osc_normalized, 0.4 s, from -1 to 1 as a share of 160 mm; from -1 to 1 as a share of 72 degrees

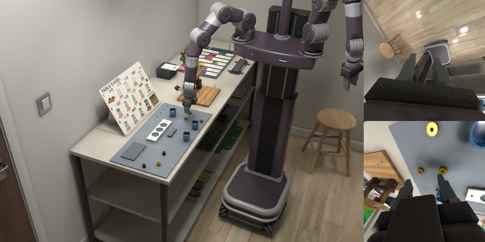R 240 -415 883, -40 -19 -89, 91 0 -41, 60. L 192 410 1224, -25 9 -96, 84 -47 -27, 40. Base. Camera 2008 470 2112, -73 -39 -56, -47 88 0

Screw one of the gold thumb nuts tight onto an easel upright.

[0.039, -0.005, 0.024, -0.010, -0.089, -0.190, -0.27, 0.000, -0.002, 0.001, 0.000, 0.000, 0.000, 0.15, 0.000, 0.000, 0.000]
